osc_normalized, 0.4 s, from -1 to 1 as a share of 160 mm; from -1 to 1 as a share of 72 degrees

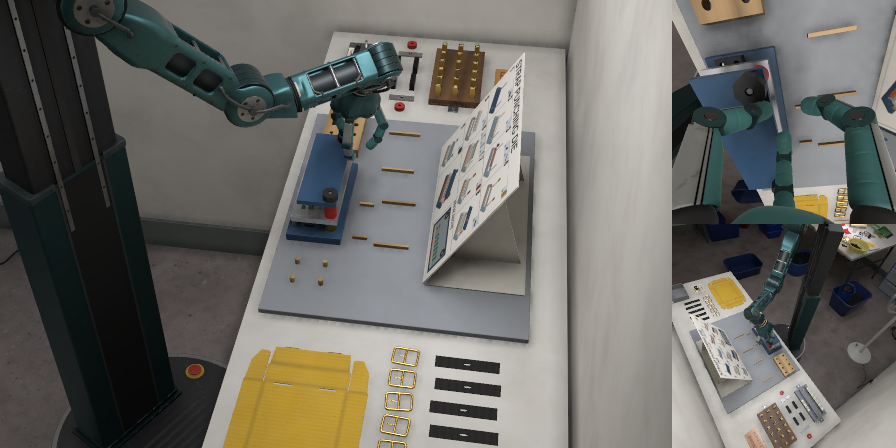R 250 444 130, 0 1 -100, 99 -15 0, 37, tips 0 -22 150, 25 15 153, -25 14 152. Base. Camera 1226 -783 1358, -47 56 -68, 77 63 -2

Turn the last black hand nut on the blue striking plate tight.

[-0.113, -0.013, 0.000, 0.000, 0.000, 0.000, 0.40, 0.000, -0.033, 0.007, 0.000, 0.000, 0.000, 0.000, 0.000, 0.000, 0.000, 0.000, 0.000]
